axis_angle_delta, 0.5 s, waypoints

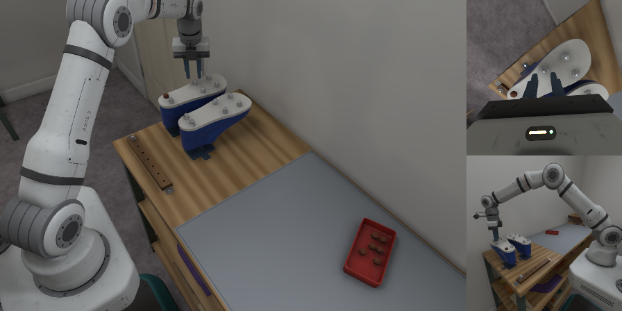R 598 370 182, 1 0 -100, 86 -51 1, 25. Base. Camera 148 -484 810, 40 55 -73, 82 -57 2

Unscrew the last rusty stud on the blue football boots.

position: -11.0 -0.6 -0.5; rotation: -0.08 0.07 0.99 1.9
base: 0.0 0.0 0.0
